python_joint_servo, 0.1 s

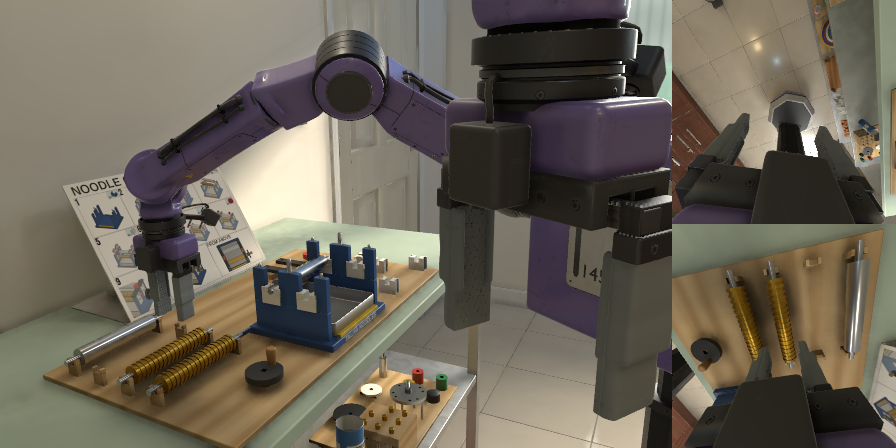R joints 127 7 -40 75 51 -73 -59, 530 -513 103, -1 1 -100, 53 -85 -1, 40. L joints 151 33 51 97 -8 -107 80, 462 158 317, 0 0 -100, 0 -100 0, 94. Torso joints 744. Base. Camera 673 349 456, -44 -86 -26, -89 46 -4
right.servo_j([2.213, 0.124, -0.691, 1.304, 0.898, -1.266, -1.028])
right.gripper.move(0.040)
left.servo_j([2.631, 0.568, 0.889, 1.687, -0.148, -1.867, 1.389])
left.gripper.move(0.094)
torso.move(0.744)
base.move(0.000, 0.000, 0.000)

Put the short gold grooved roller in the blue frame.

right.servo_j([2.197, 0.129, -0.683, 1.298, 0.899, -1.241, -1.038])
left.servo_j([2.631, 0.568, 0.889, 1.687, -0.147, -1.868, 1.389])
